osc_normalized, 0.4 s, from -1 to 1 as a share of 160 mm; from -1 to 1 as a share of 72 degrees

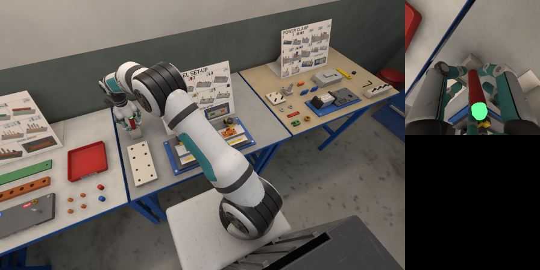R 668 265 99, 0 0 -100, -20 -98 0, 44, tips 0 -31 146, 28 -9 146, 17 24 146, -17 24 146, -29 -9 147. Base. Head -23 55. Camera 9 160 818, 52 -23 -82, -40 -92 0

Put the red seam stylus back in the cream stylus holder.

[-0.008, -0.007, 0.384, 0.000, 0.000, 0.000, 0.12, 0.000, -0.056, -0.001, 0.054, -0.018, -0.002, 0.033, 0.045, -0.001, -0.035, 0.044, -0.002, -0.054, -0.017, -0.001, 0.000, 0.000, 0.000, 0.000, 0.000]
